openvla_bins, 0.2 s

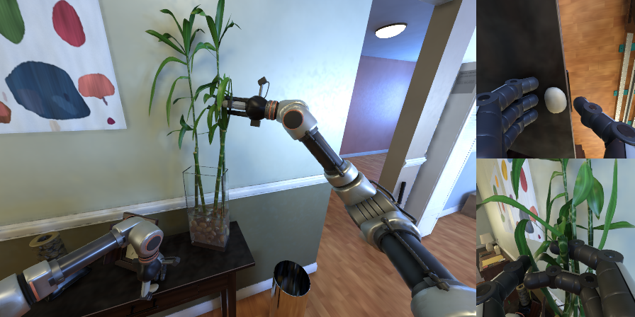R -44 -187 551, -93 -21 30, 34 -21 92, 0, tips 0 -41 146, 23 3 137, 0 -23 114, -23 4 137. L -311 464 579, -11 93 35, 8 36 -93, 44, tips 0 32 145, 23 -30 147, 0 -30 147, -23 -30 147. Base. Head -16 19. Camera 1409, 0 -95 -33

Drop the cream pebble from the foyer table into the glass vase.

128 129 128 128 128 128 11 128 128 128 128 128 128 128 128 128 128 128 128 128 128 128 128 128 128 89 128 128 128 128 128 128 128 128 128 128 128 128 128 128 128 128 128
